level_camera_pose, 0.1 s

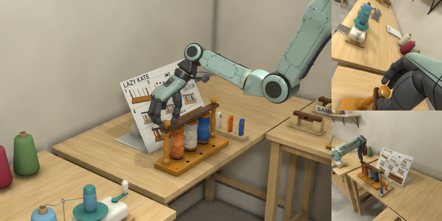R 8 815 1809, 0 100 0, -91 0 -42, 33, tips 19 30 148, 31 82 150, 8 82 150, -13 48 80. Base. Camera 1013, 0 39 92, 100 -1 0
R502704702500600500409500458033t500500500i500500500m500500500r500500500 B500500500

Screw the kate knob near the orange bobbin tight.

R502704702500600500429501429033t501500500
